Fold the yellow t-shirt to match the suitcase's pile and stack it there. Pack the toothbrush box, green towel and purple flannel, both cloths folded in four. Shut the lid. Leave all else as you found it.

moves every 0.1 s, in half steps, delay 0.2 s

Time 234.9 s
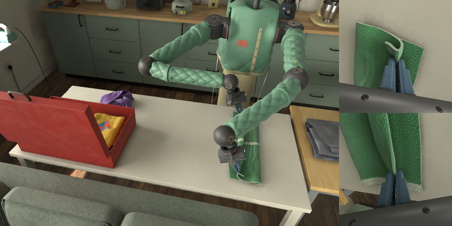C541 R604737527541591492411542518004e468691585 L580737424541591491411542518004e654666510

R506498502
hold
hold
hold
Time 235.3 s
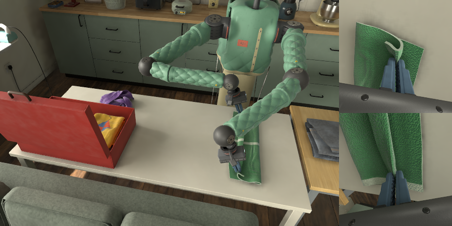C541 R604737527541591492411542518004e469691585 L580737424541591491411542518004e654666510

R502498502500500504510e502494494 L502496502500500504510
R502498502501502510516 L504496502503500510516
R504496502503502516500 L506496502503500516500
R506498502503500520528 L506498502505500522519e514512497
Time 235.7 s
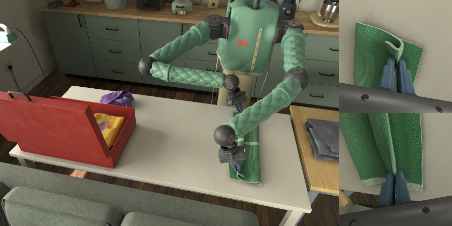C541 R604737527539592492410540518004e469690584 L580737424539592492410540518016e655666510

R506498500506500526500 L506500502506500526500
R506500500506500530520 L506500502506500530519
R506502502506500534500 L504504504508500534500
R504506502506500532500 L502504502508500532500
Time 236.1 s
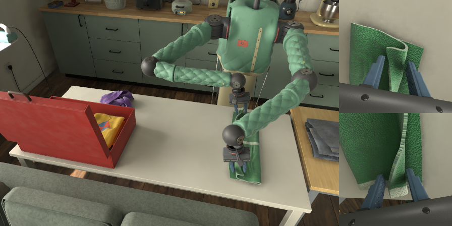C541 R605737527524597495405525520049e474686577 L580737424524597495405525519049e664666508

R490506505505500524500 L490504505505500524500
R474502508503500516500 L477502509503500516500
R465500510503500510500 L463498514501500510500
R465500510500500506500e485494515 L463496510500500506503
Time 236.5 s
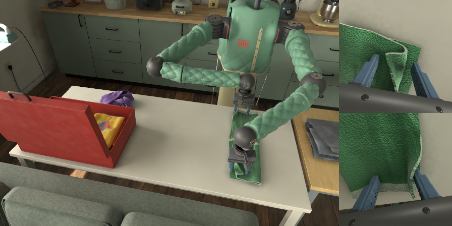C541 R603738527505600499402505520058e482682567 L579739424505600500402505520058e674670506

R465498510500500504500e477492521 L465498510500500504500
R464498508 L469498510
R466498508 L469496510
R468498508 L467496510
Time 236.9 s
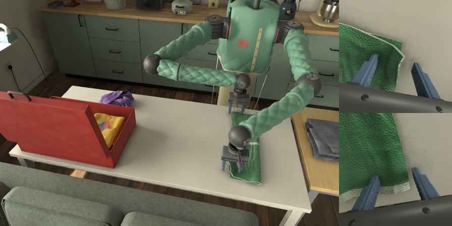C541 R595739529501600500402501520058e478679570 L571739426501600500402501520061e670671507

R467496510 L466496508e433504516
R467496510 L467496510500500500496
R468494508 L469492510
R470490508500500500493 L471490510500500500491
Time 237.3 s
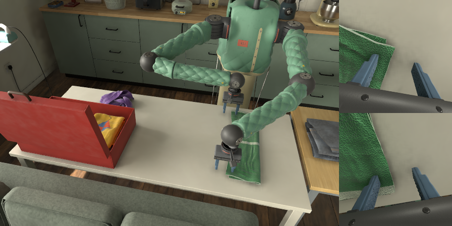C541 R588739530501600500402501520059e472679576 L563739428501600500402500520061e663671508

R480480505 L482478507
R490470503500500500491 L490466505500500500497
R496464502 L498462502
R498468504 L500468504
